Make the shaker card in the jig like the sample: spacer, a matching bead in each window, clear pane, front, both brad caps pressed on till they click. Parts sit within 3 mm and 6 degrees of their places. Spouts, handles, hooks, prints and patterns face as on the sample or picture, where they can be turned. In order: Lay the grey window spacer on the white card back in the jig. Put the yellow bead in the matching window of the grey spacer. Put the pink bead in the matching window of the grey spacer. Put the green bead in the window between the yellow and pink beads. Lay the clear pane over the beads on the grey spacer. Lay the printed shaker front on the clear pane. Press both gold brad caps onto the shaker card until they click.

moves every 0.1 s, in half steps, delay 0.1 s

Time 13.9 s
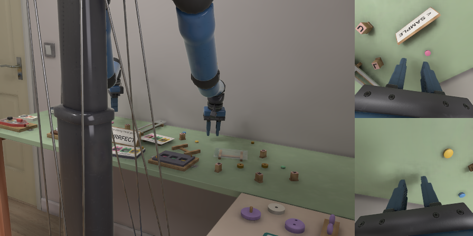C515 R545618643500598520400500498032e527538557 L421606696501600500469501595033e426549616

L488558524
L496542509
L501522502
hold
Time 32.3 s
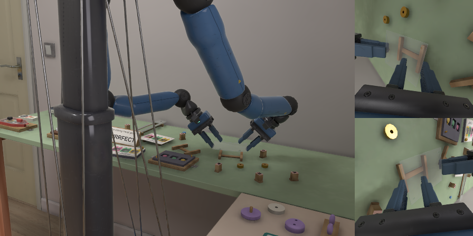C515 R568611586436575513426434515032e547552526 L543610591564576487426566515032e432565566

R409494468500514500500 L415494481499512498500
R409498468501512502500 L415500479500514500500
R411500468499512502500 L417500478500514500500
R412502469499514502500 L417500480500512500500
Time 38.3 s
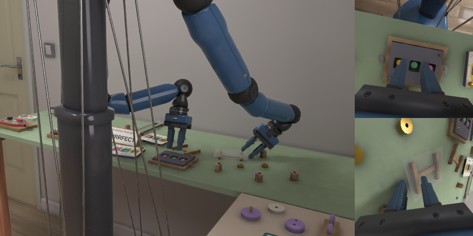C515 R573619586435575513426434515032e555545531 L501612569488596474411501546032e431565565

hold
L500500500
hold
L500500500500500500468
L500506500
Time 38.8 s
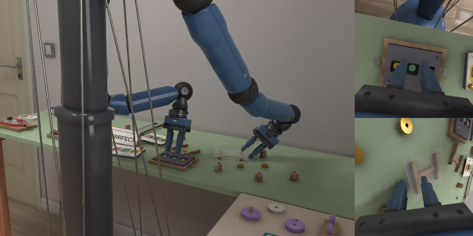C515 R573619586435575513426434515032e555545531 L500613568486596474412500547032e431565565

L500512500
L500514500
L499514498
L499516498
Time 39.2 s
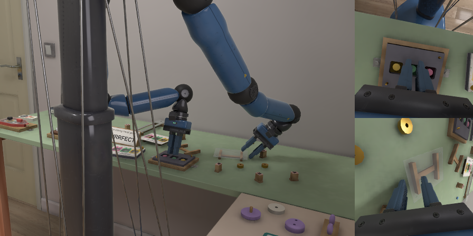C515 R573619586435575513426434515032e555545531 L500616568486596474412500547006e431565565

L500518500
L500514500
L500508500
L501504502
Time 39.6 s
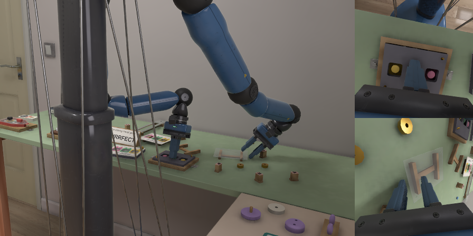C515 R573619586435575513426434515032e555545531 L500619568486596474412500547000e431565565

L499502504
L500502506
L498502507
L499498504
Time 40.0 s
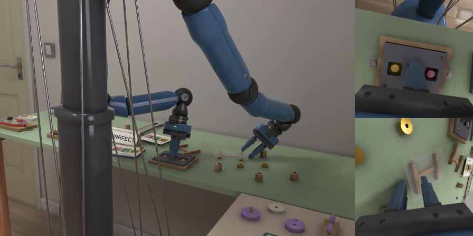C515 R573619586435575513426434515032e555545531 L500619569486596474412500547000e431565565

L499492502
L501476502505500496500
L502462506511500495500
L515464529518500491500
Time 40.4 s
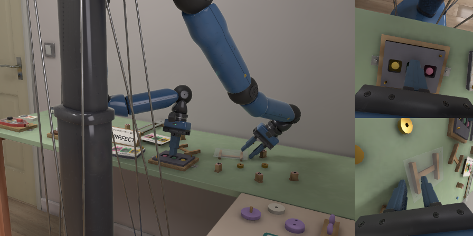C515 R573619587435575513426434515032e555545531 L500616570488596477412500547000e430565565

L527474550523500487500
L521486538518500491500
hold
L501500502
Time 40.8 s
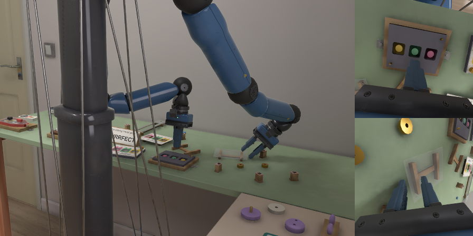C515 R573619586435575513426434515032e555545531 L504611577494599490412500547000e431565565

hold
L500500500500500500532
L509500502499498496500
L521500506499494490500
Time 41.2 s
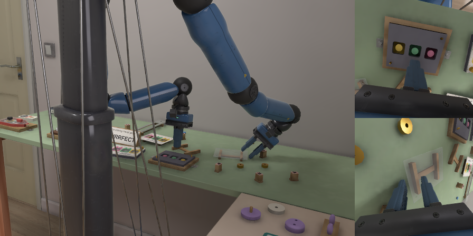C515 R573619586435575513426434515032e555545531 L504611577495599490412500547000e431565565

L535498513499492482500
L544496516499490475500
L554496520498486471500
L558496521497486470500
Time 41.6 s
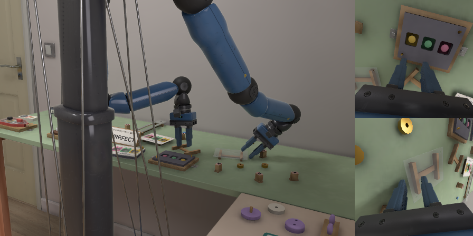C515 R573619586435575513426434515032e555545531 L513611580510599489410514541032e431565565

L561496522497486470500
L561496522495486470500
L561494522493486469500
L561492522495488468500
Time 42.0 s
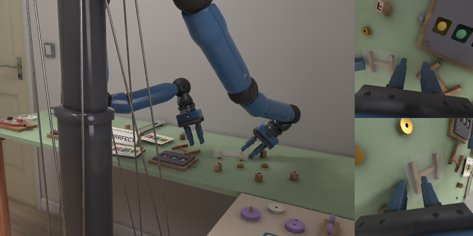C515 R573619586435575513426434515032e555545531 L526610585533593488411535530032e432565565

L559492522495488468500
L558494521493488469500
L551502518492488471500
L542512517493490475500
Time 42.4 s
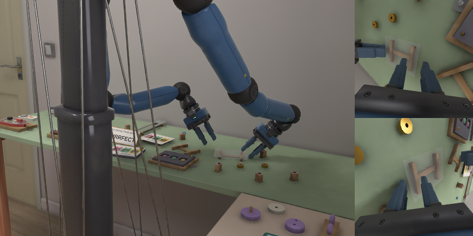C515 R573619586435575513426434515032e555545531 L539609590555582488420557520032e433565566

L526520511495492483500
L514522504497496490500
L504514501
hold
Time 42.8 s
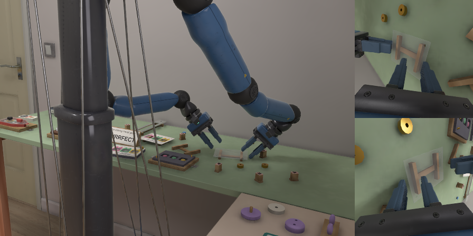C515 R573619586435575513426434515032e555545531 L544613592564575488426566514032e434565566

hold
L500512500
R499500502500498500500 L502524499
L502526499
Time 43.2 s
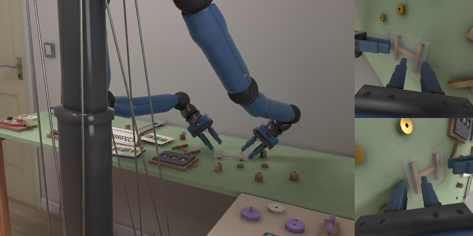C515 R573619586435575513426434515032e555545531 L544615592565575488426566514032e434565566

L502524499
R496500499 L504514499
R492498500 L508504498
R492498500 L508500498
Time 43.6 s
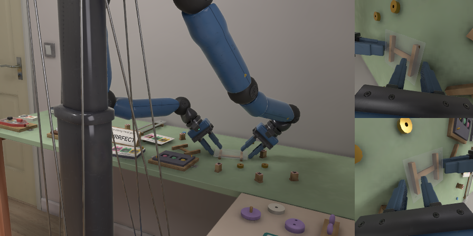C515 R573620587435575512426434514032e555544532 L545619592565575488426566514032e435565567

R494498500 L506498498
R496492501 L504492499
R496482501 L500482500
R494466500 L498466499
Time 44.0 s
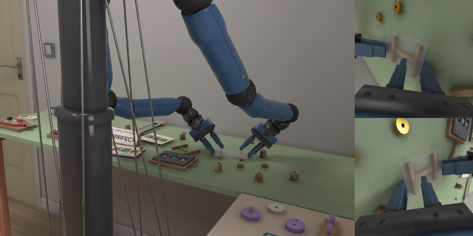C515 R572618587435575512426434514032e553546531 L547618592565575488426566514032e436565567

R487454498 L489454497
R463458486500504500500 L464458490500504500500
R434472475500510500500 L437472485500510500500
R416486470501512502500 L421486479499512498500
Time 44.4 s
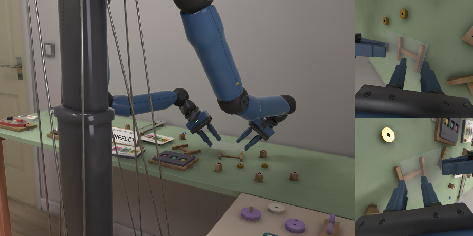C515 R566610585436576514426435516032e547552526 L541610590564576486426566516032e432565566

R409494468501512502500 L417494478499512498500
R409500468501512502500 L417500478500514500500
R409500468501514502500 L417500480500514500500
R412500469501514502500 L417500480500514500500
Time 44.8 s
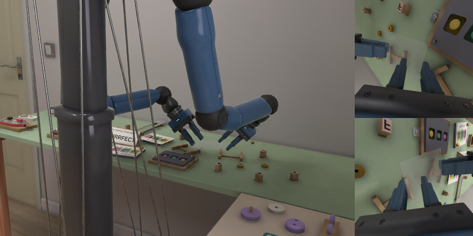C515 R547609578437575520428434523032e529562512 L523608586563575480429566523032e418565558

R412500469501512502500 L417500478500514500500
R412500469500512500500 L417502478501512502500
R413500467500514500500 L419502480501512502500
R421500471501512502500 L426500482500512500500
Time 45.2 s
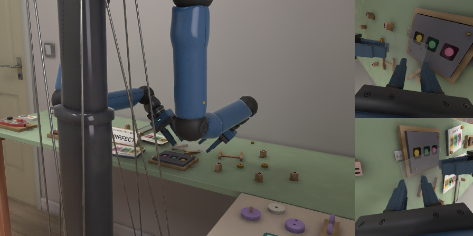C515 R527609571440576526431435530032e513565496 L504609581560575474431566530032e408561547

R431500476501510502500 L435500484500512500500
R449500484501508502500 L453502489500508500500
R468500489 L471500494500504500500
R486500494500502500500 L487500498
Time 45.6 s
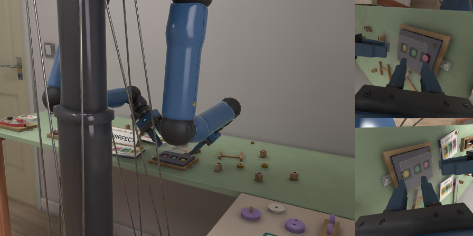C515 R514609566442575531433434535032e504564483 L492609578559575470434566535032e405557536

R496500499 L496502499499502502500
hold
L500500500500500500500
hold
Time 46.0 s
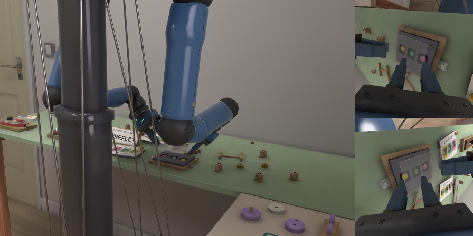C515 R512609566442575531433434535032e503564481 L490609578558575469434566535032e405557535

R499502498 L500502500
R499512498 L500512500
R498522499 L498522501
R498526501 L498526499
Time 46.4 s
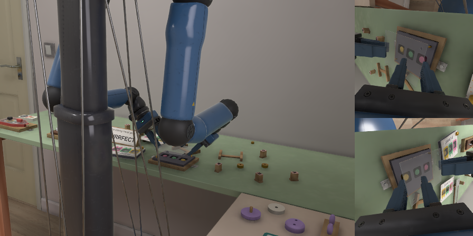C515 R512611566442575531433434535032e503564481 L490611578558575469434566535032e405557535

R498526501 L498526499
R500520500 L498518501
R500512500 L500512500
R500508500 L500508500
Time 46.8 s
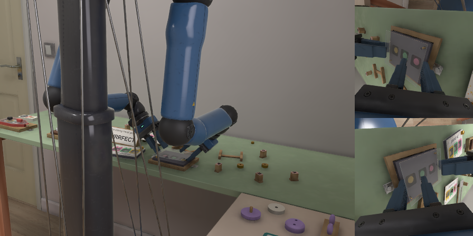C515 R512616566442575531434434535032e503564481 L490615578558575469434566535032e405557535

R500508500 L500508500
R502508499 L498506501
R504508499 L497502503
R504508499 L497502503
